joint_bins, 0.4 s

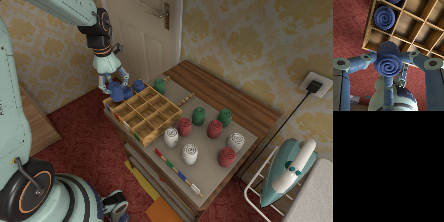R joints -44 12 115 -9 47 137, 294 287 190, 1 0 -100, 4 -100 0, 46, tips 0 -32 146, 27 16 146, -27 15 146. Torso joints 262. Base. Camera 169 -284 684, 35 54 -77, 83 -56 -1

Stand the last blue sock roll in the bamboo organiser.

116 146 123 123 117 145 57 128 128 128 128 128 128 128 128 128 128 128 128 128
